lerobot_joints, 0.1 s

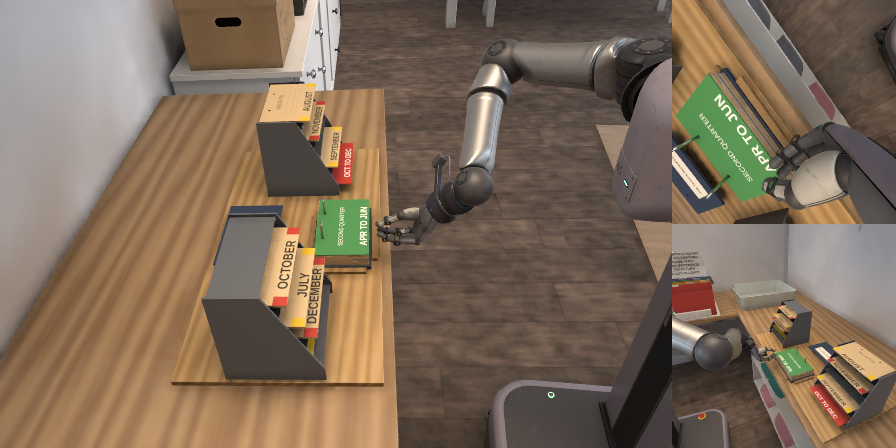R joints 77 45 67 121 14 70 93, 503 -90 844, 99 8 -12, -11 -12 -99, 8, tips 12 29 104, 18 50 105, 4 50 105, -9 33 52. Torso joints 766. Base. Camera 433 758 1561, 15 -76 -64, -99 -14 -6
{"j1.pos": 76.9, "j2.pos": 45.4, "j3.pos": 67.4, "j4.pos": 120.8, "j5.pos": 14.3, "j6.pos": 70.5, "j7.pos": 92.6, "grip.pos": 10, "thumb_x.pos": 12.0, "thumb_y.pos": 28.9, "thumb_z.pos": 104.5, "index_x.pos": 18.4, "index_y.pos": 49.8, "index_z.pos": 104.7, "middle_x.pos": 4.1, "middle_y.pos": 49.6, "middle_z.pos": 105.1, "ring_x.pos": -8.6, "ring_y.pos": 32.8, "ring_z.pos": 52.4, "t1.pos": 765.6, "forward.pos": 0.0, "left.pos": 0.0, "turn_left.pos": 0.0}

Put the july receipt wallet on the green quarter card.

{"j1.pos": 76.3, "j2.pos": 30.9, "j3.pos": 70.9, "j4.pos": 114.7, "j5.pos": 17.1, "j6.pos": 79.1, "j7.pos": 94.3, "grip.pos": 12, "thumb_x.pos": 12.1, "thumb_y.pos": 28.5, "thumb_z.pos": 104.5, "index_x.pos": 19.2, "index_y.pos": 50.4, "index_z.pos": 104.7, "middle_x.pos": 4.1, "middle_y.pos": 49.8, "middle_z.pos": 105.1, "ring_x.pos": -8.6, "ring_y.pos": 33.5, "ring_z.pos": 54.4, "t1.pos": 765.7, "forward.pos": 0.2, "left.pos": 0.0, "turn_left.pos": 0.0}
